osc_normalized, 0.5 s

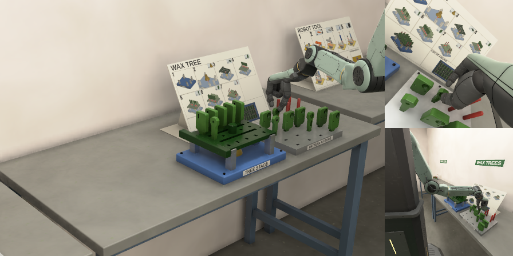R 167 -628 88, 5 -11 -99, 42 -90 12, 9, tips 19 36 149, 21 76 150, 8 52 89, -14 48 80. Base. Camera 1071 1332 863, -26 -89 -38, -96 28 2

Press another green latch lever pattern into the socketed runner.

[-0.006, -0.001, -0.117, 0.002, -0.007, -0.010, 0.83, 0.000, 0.000, 0.000, 0.000, 0.000, 0.000, 0.000, 0.000, 0.000, 0.000, 0.000, 0.000, 0.000, 0.000, 0.000]
